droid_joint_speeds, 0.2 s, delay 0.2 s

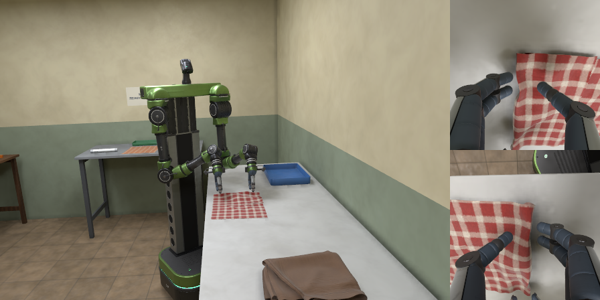R joints -52 -4 124 -44 -102 -116, 364 8 53, 9 2 -100, -89 46 -7, 36, tips 0 -27 146, 12 26 147, -12 26 147. L joints 0 -4 125 21 -82 153, 474 176 53, 4 -3 -100, 85 -53 5, 36, tips 0 27 145, 12 -26 147, -12 -26 147. Torso joints 568. Base. Camera 1992 -1003 709, -82 53 -21, 55 83 -4

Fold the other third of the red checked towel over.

[0.40, 0.12, -0.03, 0.14, 0.09, -0.30, 0.71, 0.000, 0.000, 0.000, 0.000, 0.000, 0.000, 0.000, 0.000, 0.000, -0.19, 0.32, -0.26, -0.12, 0.00, 0.17, 0.71, 0.000, 0.000, 0.000, 0.000, 0.000, 0.000, 0.000, 0.000, 0.000, 0.000, 0.000, 0.000, 0.00]
